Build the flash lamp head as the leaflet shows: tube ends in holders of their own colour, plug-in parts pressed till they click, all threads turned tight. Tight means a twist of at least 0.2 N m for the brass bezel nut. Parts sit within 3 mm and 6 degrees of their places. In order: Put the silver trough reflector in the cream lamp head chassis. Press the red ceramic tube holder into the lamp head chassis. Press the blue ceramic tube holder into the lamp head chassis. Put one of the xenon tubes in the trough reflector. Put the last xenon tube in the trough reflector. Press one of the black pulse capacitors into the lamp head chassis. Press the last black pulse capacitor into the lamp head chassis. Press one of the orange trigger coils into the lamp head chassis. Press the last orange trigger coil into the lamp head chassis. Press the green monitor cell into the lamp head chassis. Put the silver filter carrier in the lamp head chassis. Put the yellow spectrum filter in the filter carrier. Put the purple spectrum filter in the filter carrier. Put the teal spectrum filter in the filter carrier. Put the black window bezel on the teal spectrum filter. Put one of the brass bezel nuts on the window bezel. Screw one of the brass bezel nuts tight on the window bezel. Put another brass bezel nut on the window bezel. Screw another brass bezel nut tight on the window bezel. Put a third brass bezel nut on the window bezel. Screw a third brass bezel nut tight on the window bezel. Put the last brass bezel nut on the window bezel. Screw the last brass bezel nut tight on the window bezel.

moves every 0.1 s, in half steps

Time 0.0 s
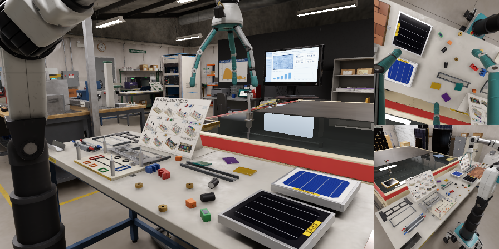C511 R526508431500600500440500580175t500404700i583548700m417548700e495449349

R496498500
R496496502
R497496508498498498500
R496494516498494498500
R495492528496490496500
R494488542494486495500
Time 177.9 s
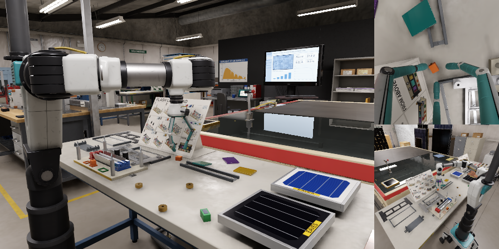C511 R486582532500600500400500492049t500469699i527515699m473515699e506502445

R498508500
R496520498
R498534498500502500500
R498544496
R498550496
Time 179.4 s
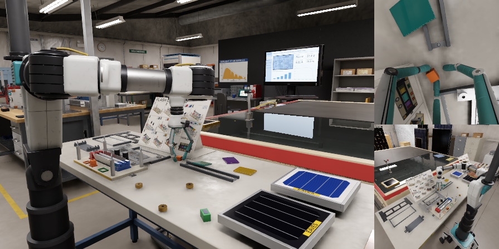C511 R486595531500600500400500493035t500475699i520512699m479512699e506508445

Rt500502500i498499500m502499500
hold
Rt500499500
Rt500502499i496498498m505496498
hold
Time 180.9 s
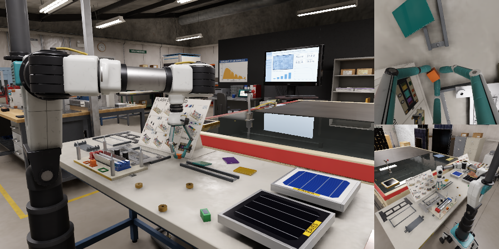C511 R486591530500600500400500494025t500478699i512507697m482512699e506507444

R479484472500508502500
R479508472500508502500
R484526480
R489532489t500503500m503495499
R494524495t500501500m501498500
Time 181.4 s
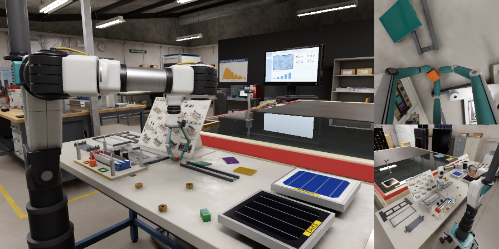C511 R483593526499600500400499498025t500478699i512507697m482512699e507507441

Rt500499500m499500500
Ri501501500m499501500
Rt500498500i502501500m498501500
Rt500497500i503502500m498501500
hold
Rt500499500i506503501m498500500
Ri507504501
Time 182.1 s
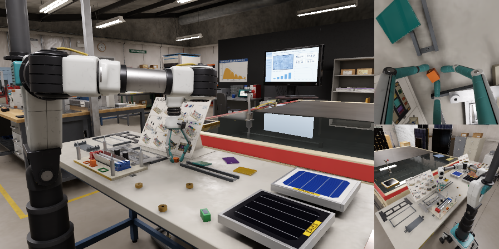C511 R483595526499600500400499498033t500474699i516509698m479513699e507508441

Rm498500500
Ri504502501
Rt500499500i502501501
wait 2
R498486500500502500500
R498474500500504500500
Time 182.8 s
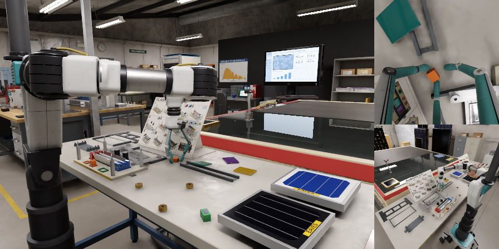C511 R483594526499600500400499498040t500473699i523513699m477513699e507508441

R500458500502512504500
R502452500505524511500
R506454499506542521500e510496465
R508464497507556529500e510510455
R512476497507566535500e511520447
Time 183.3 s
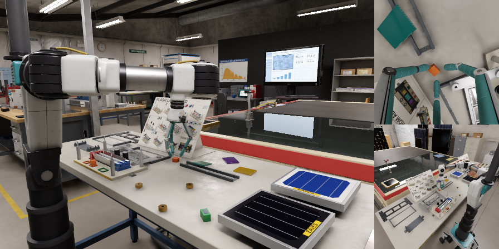C511 R484586526490599504402490517040t500473699i523513699m477513699e508506436

R512486497504570539500
R512494499502572540500
R512498497500572544500
R510504499495570546500
R510506497491570547500
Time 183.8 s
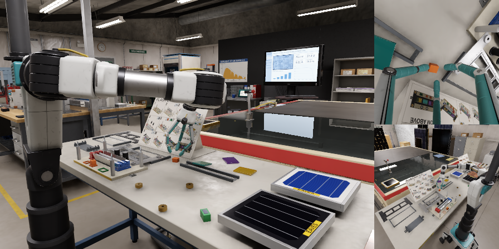C511 R485585526467593515428465560040t500473699i523513699m477513699e510513426

R510510499489568549500
R510514499485566549500
R508518499483564551500
R506522501481560552500
R504526502479556550500
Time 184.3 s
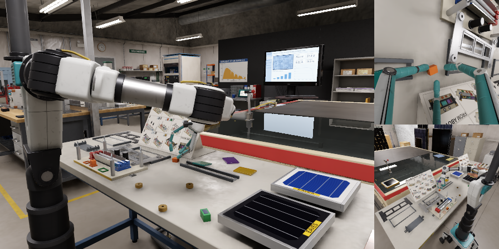C511 R486587527446580526477457587040t500473699i523513699m477513699e509523420

R500532502479548546500
R496532504485534533500
R491528505490520521500t500502500i498499500m502499500
R491518505t500507500i493496500m507496500
Rt500500501i499499500m501499500
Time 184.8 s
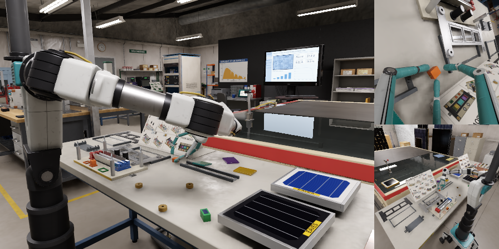C511 R485592528436570531507465593035t500476699i520512699m479512699e507530420

Rt500503500i495497499m505497499
Ri499499500m501499500
Rt500505500i496498500m503498500
Rt500504500i497499501m503498501
Rt500504500i497499500
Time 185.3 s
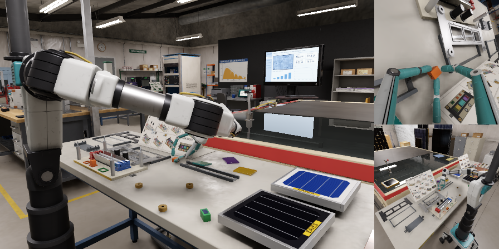C511 R485593528436570531507465593025t500480699i516509699m483510699e507530420

Ri498499499m503498499
Rt500504499i496498498m504497498
Rt500505499i495497499m506496498
hold
Rm504495499
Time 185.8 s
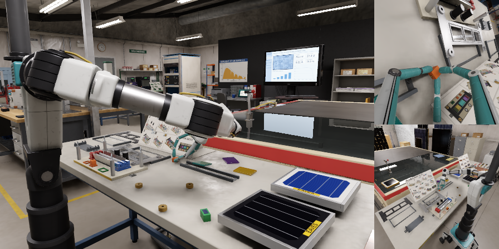C511 R485593528436570531507465593018t500482699i510506698m486510699e507530420

hold
Rm503494498
hold
hold
R496496500505494492500
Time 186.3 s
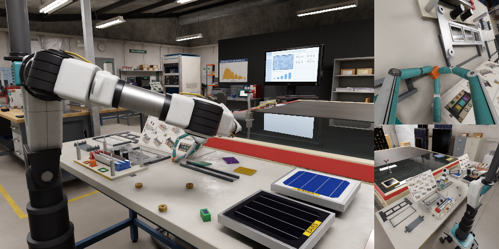C511 R485593528436570531507465593018t500482699i509506698m485510699e507530420

R494494501512488485500
R490490501521478472500
R486488501526468462500
R484486502531460451500
R484488502534454445500
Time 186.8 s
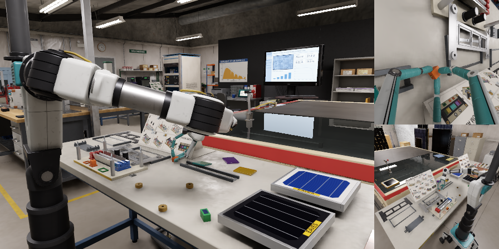C511 R484592528445577532485453587018t500482699i509506698m485510699e508527417

R482488502532448443500
R482488502530446443500
R480490504526444442500
R481492504524442440500
R481494504520442440500
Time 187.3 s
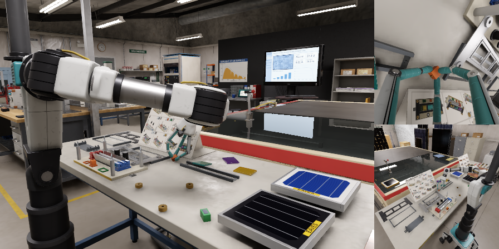C511 R482591529466588533438452562018t500482699i509506698m485510699e509521416

R481494504518440441500
R480496504514440441500
R480496504512438441500e504462520
R480498504508438440500e503458526
R481498504504438442500
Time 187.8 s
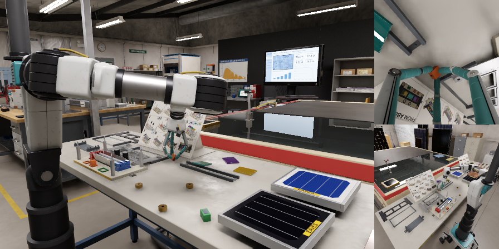C511 R481591529487593534407477528018t500482699i509506698m485510699e510514420

R483500504502442444500
R483502504499448450500
R486500503498458460500
R488500501497470470500
R492500499498482482500
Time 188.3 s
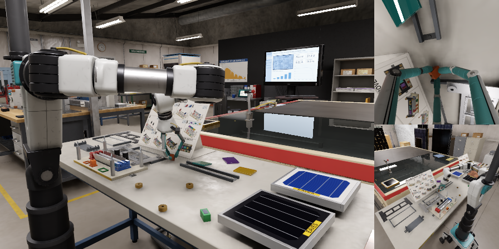C511 R479592530509594534401513490018t500482699i509506698m485510699e510508427

R494502495
R495500493
R495500491
R493502491
R495502493t500503499m502495499
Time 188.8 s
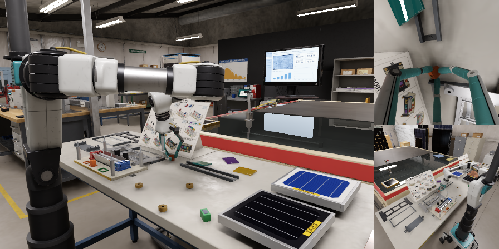C511 R479592529511593534402517486018t500482699i509506698m485510699e510508427

R495502493t500501500m501498500
Rt500499500m500501500
Rt500499500i501501500m499501500
Rt500498500i502501500m498501500
Rt500497500i503502500m498501500
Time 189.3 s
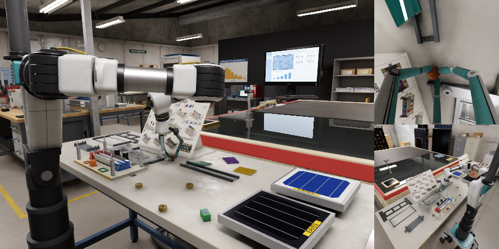C511 R478593528511594534402516486021t500481700i510506698m484511699e510508426

Rt500496500i504502500m497502500
Rt500498500i507504501m498501500
Ri506503501m499500500
Ri505503501
R498498502498500500500t500498500i505502501m498500500
